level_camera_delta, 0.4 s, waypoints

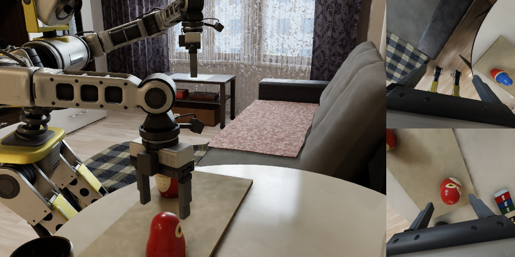R -63 336 575, 0 100 0, 81 0 -58, 84. L -2 180 1138, 0 100 0, -1 0 -100, 110. Base. Camera 458, -1 31 95, 100 3 0

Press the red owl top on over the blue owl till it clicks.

R500557500500500500493 L500500500 B500500500
